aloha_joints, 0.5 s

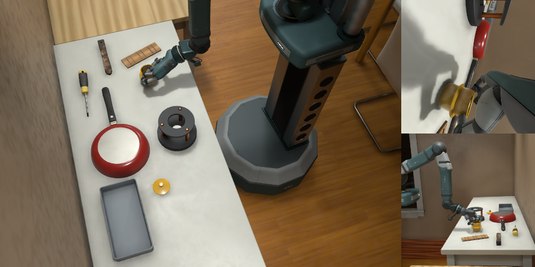R joints 9 56 126 -65 -67, 575 -104 52, 52 -64 -57, 78 63 0, 33, tips 16 14 109, 16 81 109, 6 44 74. Torso joints 755. Base. Camera 793 875 1293, -21 -46 -87, -92 39 2
[0.151, 0.970, 2.198, -1.127, -1.175, 0.34, 0.016, 0.014, 0.109, 0.016, 0.081, 0.109, 0.006, 0.044, 0.074, 0.755, 0.000, 0.000, 0.000]

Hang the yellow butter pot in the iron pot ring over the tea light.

[0.151, 0.963, 2.202, -1.124, -1.175, 0.17, 0.016, 0.027, 0.108, 0.017, 0.066, 0.108, 0.006, 0.044, 0.069, 0.755, 0.000, 0.000, 0.000]
